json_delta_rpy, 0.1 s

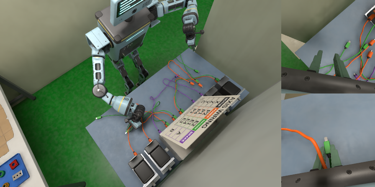R 585 -454 16, 5 -64 -77, -100 -9 0, 14. L 448 378 172, 34 24 -91, 58 -82 0, 31. Base. Camera 894 -494 1198, -37 23 -90, 64 76 -7

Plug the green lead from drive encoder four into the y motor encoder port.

{"right": {"position": {"x": -0.5, "y": 3.4, "z": 0.0}, "grip": 0.00}}
